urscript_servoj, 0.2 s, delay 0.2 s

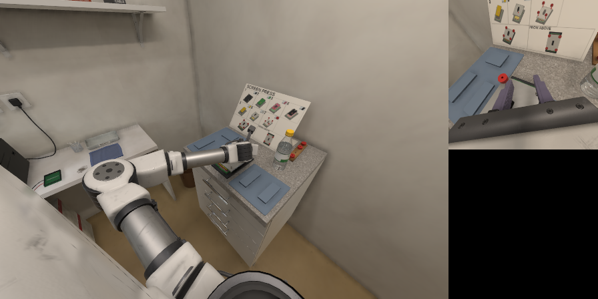R joints -83 99 97 121 142 52 -77, 801 212 100, 81 21 -54, 25 -97 0, 42. Torso joints 625. Base. Camera 245 39 557, 68 36 -64, 46 -89 0
servoj([-1.4565, 1.7207, 1.6927, 2.1174, 2.4831, 0.9134, -1.3419])
rq_move(159)
set_torso([0.625])
set_base([0.000, 0.000, 0.0000])

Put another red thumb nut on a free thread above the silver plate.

servoj([-1.3353, 1.7093, 1.6735, 2.3153, 2.5463, 1.2088, -1.5428])
rq_move(166)
set_base([0.000, 0.000, -0.0001])
